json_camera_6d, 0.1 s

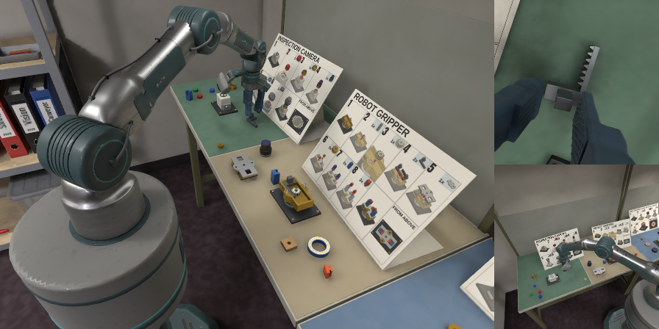R 9 -208 1303, -5 79 61, -81 32 -49, 31. Base. Camera 706, 0 -77 -63
{"arm": {"position": [0.009, -0.208, 1.303], "rotation": [0.579, 0.517, -0.631, -0.814, 0.319, -0.485], "gripper": 0.031}, "base": [0.000, 0.000, 0.000]}

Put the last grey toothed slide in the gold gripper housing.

{"arm": {"position": [0.010, -0.201, 1.311], "rotation": [0.579, 0.517, -0.631, -0.814, 0.320, -0.485], "gripper": 0.031}, "base": [0.000, 0.000, 0.000]}
